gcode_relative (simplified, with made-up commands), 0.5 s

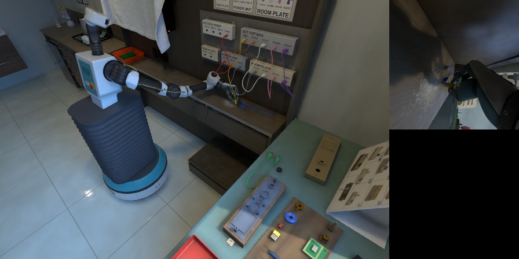R 577 -628 781, -46 -67 -58, 77 -63 12, 1, tips 14 36 124, 16 58 125, 7 44 68, -9 40 60, -21 40 54. Base. Camera -471 -1239 1643, 52 51 -68, 65 -76 -7

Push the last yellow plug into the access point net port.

G91 G1 X-7.9 Y8.8 Z4.2 A0.0 B0.0 C0.0 S0.0
M100 (middle) 0.1 0.2 -4.9
M100 (ring) -0.9 0.9 -2.0
M100 (little) -0.6 2.0 -3.4
